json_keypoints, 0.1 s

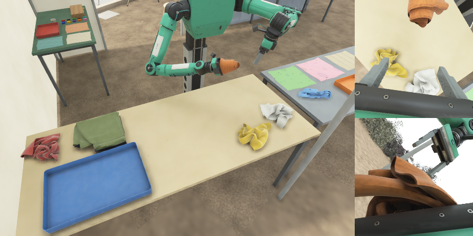R 560 -58 1175, 66 69 31, 1 -42 91, 4. L 643 28 1252, -19 -19 -96, -72 70 0, 90. Base. Camera 1488 -732 1870, -66 23 -72, 34 94 -2
{"right": {"points": [481.0, -140.2, 1138.0, 560.1, -52.8, 1163.7, 560.4, -62.9, 1185.8]}, "left": {"points": [665.3, 50.4, 1367.7, 603.7, 66.4, 1252.1, 682.0, -10.2, 1251.7]}, "base": [0.0, 0.0, 0.000]}

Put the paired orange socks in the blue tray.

{"right": {"points": [480.8, -139.2, 1138.4, 559.8, -52.6, 1165.7, 560.1, -61.1, 1184.2]}, "left": {"points": [665.0, 51.6, 1367.8, 603.5, 67.5, 1252.2, 681.8, -9.0, 1251.9]}, "base": [0.0, -2.7, 0.000]}
